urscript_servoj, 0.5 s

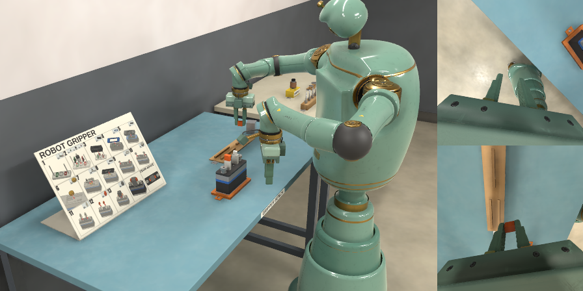R joints 58 64 -57 123 119 -122 26, 381 -304 152, 0 -1 -100, -94 35 0, 20. L joints 94 60 -92 126 121 -106 -86, 377 243 185, 1 0 -100, -11 -99 0, 32. Torso joints 381. Base. Camera 644 1450 845, -9 -91 -41, -99 10 -2
servoj([1.0149, 1.1214, -0.9873, 2.1435, 2.0686, -2.1280, 0.4457]) # right
rq_move(208) # right
servoj([1.6345, 1.0410, -1.6055, 2.2072, 2.1071, -1.8563, -1.4982]) # left
rq_move(180) # left
set_torso([0.381])
set_base([0.000, 0.000, 0.0000])

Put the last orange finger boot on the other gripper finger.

servoj([1.2742, 0.7690, -1.2133, 2.0514, 2.1532, -2.2287, 0.9273]) # right
rq_move(232) # right
servoj([1.6336, 1.0423, -1.6048, 2.2064, 2.1068, -1.8550, -1.5009]) # left
set_base([0.000, 0.000, -0.0001])
